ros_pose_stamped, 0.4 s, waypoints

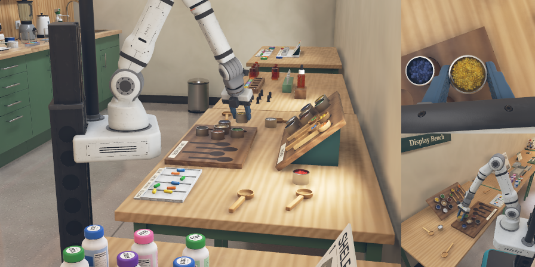R 489 46 78, 28 39 -88, 82 -58 1, 47. Base. Camera 58 -1883 541, 13 96 -26, 99 -14 -1
pose: {position: {x: 0.4889, y: 0.0464, z: 0.0776}, orientation: {x: -0.860, y: -0.445, z: -0.222, w: 0.112}}
gripper: {position: 0.0466}
base: {forward: 0.0000, left: 0.0000, turn_left: 0.000}

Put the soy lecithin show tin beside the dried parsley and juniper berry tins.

pose: {position: {x: 0.4823, y: 0.0401, z: 0.0503}, orientation: {x: -0.854, y: -0.459, z: -0.218, w: 0.112}}
gripper: {position: 0.0407}
